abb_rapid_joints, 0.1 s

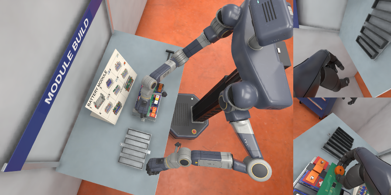R joints -22 43 -28 61 37 -68 -32, 474 184 132, 0 -1 -100, 24 97 0, 17, tips 14 30 124, 25 63 125, 7 62 125, -10 40 59, -21 40 54. L joints 103 80 -111 102 34 -32 3, 422 539 192, 15 58 -80, -97 26 0, 13, tips 16 -27 125, 15 -66 125, 6 -43 74, -10 -40 66, -21 -39 60. Torso joints 730. Base. Camera 510 481 1244, -4 -33 -94, -100 -3 5
T_ROB_R: MoveAbsJ [-22.1,43.0,-27.6,61.3,37.1,-68.1,-31.7], vmax, fine, tool0;
T_ROB_R: g_MoveTo 17.4;
T_ROB_R: Set_thumb [14.2,30.4,123.6];
T_ROB_R: Set_index [24.7,63.3,124.8];
T_ROB_R: Set_middle [7.3,62.3,124.8];
T_ROB_R: Set_ring [-9.6,40.4,58.8];
T_ROB_R: Set_little [-21.1,39.8,53.7];
T_ROB_L: MoveAbsJ [103.0,79.8,-110.6,102.3,34.1,-32.3,3.0], vmax, fine, tool0;
T_ROB_L: g_MoveTo 12.8;
T_ROB_L: Set_thumb [15.5,-27.0,124.6];
T_ROB_L: Set_index [14.8,-66.2,125.1];
T_ROB_L: Set_middle [6.1,-43.3,74.3];
T_ROB_L: Set_ring [-9.7,-40.0,65.9];
T_ROB_L: Set_little [-21.3,-38.9,59.5];
Set_torso [730.1];
Set_base [0.0,0.0,0.0];

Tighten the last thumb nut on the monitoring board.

T_ROB_R: MoveAbsJ [-22.7,41.6,-27.6,63.6,32.7,-67.2,-24.5], vmax, fine, tool0;
T_ROB_R: g_MoveTo 2.7;
T_ROB_R: Set_thumb [19.4,67.0,106.5];
T_ROB_R: Set_index [21.1,45.0,117.9];
T_ROB_R: Set_middle [5.4,43.7,115.9];
T_ROB_R: Set_ring [-9.7,41.2,57.5];
T_ROB_R: Set_little [-21.1,40.8,51.7];
T_ROB_L: MoveAbsJ [103.1,79.8,-110.6,102.3,34.2,-32.2,3.0], vmax, fine, tool0;
T_ROB_L: g_MoveTo 13.2;
T_ROB_L: Set_thumb [15.4,-27.0,124.7];
T_ROB_L: Set_index [14.6,-66.3,125.0];
T_ROB_L: Set_middle [5.7,-43.4,73.8];
T_ROB_L: Set_ring [-9.8,-39.9,65.9];
T_ROB_L: Set_little [-21.1,-38.9,59.5];
